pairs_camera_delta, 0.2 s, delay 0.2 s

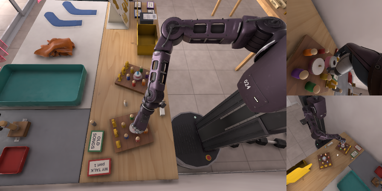R -32 154 672, -47 38 80, -9 88 -47, 21, tips 13 16 104, 13 61 105, 5 38 53, -9 36 47, -18 35 43. Camera 775, 4 -47 -88

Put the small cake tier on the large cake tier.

position x=-10 y=+2 z=+24 rotation rx=+0.1 ry=+0.6 rz=+1.6 grip=-15 thumb thumb_x=+1 thumb_y=+13 thumb_z=-3 index index_x=+2 index_y=-13 index_z=-3 middle middle_x=+0 middle_y=+0 middle_z=+0 ring ring_x=+0 ring_y=+0 ring_z=+0 little little_x=+0 little_y=+0 little_z=+0
